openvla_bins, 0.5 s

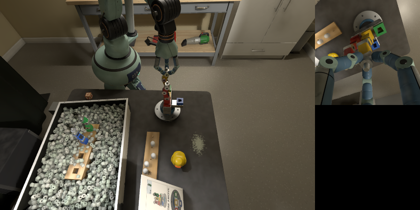R 42 -154 708, 6 62 78, 88 -40 25, 18, tips 0 -17 146, 15 8 146, -15 8 145. Base. Camera 802, -5 -59 -81

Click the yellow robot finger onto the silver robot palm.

129 130 132 128 128 128 6 128 128 128 128 128 128 128 128 128 128 128 128
